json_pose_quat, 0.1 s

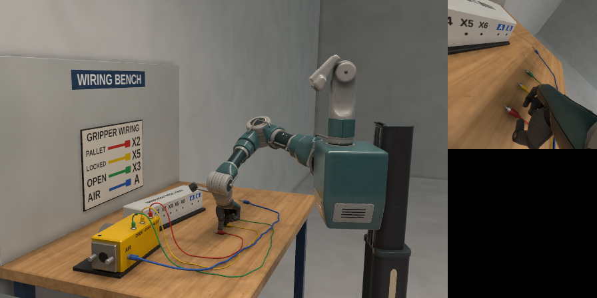R 389 -294 24, 0 0 -100, -25 -97 0, 15, tips 17 26 106, 17 68 108, 7 43 74, -10 41 66, -21 39 59. Base. Camera 321 1263 575, 5 -99 -16, -100 -5 1
{"arm": {"position": [0.389, -0.294, 0.024], "rotation": [0.001, -0.992, 0.124, 0.001], "gripper": 0.015, "thumb": [0.017, 0.026, 0.106], "index": [0.017, 0.068, 0.108], "middle": [0.007, 0.043, 0.074], "ring": [-0.010, 0.041, 0.066], "little": [-0.021, 0.039, 0.059]}, "base": [0.000, 0.000, 0.000]}

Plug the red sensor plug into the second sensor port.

{"arm": {"position": [0.390, -0.294, 0.018], "rotation": [-0.002, -0.992, 0.129, -0.003], "middle": [0.007, 0.044, 0.074], "ring": [-0.010, 0.040, 0.066]}}
